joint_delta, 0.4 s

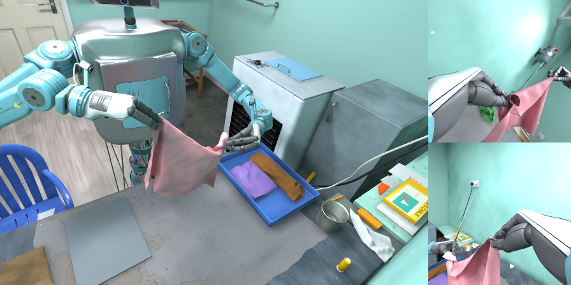R joints 73 53 -46 113 85 -43 43, 503 -99 487, 9 77 -64, 85 27 44, 0, tips 15 41 125, 21 49 125, 4 44 124. L joints 29 44 -26 98 128 -38 5, 499 137 330, -13 -99 -9, -98 15 -17, 0, tips 14 -39 126, 21 -51 126, 4 -47 125. Torso joints 377. Base. Camera 945 -253 814, -62 46 -64, 53 84 9

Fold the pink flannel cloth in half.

R636436457536334355617500t503526489i498483492m501494497 L464388520408562437438500t501482494i499512495m500504498
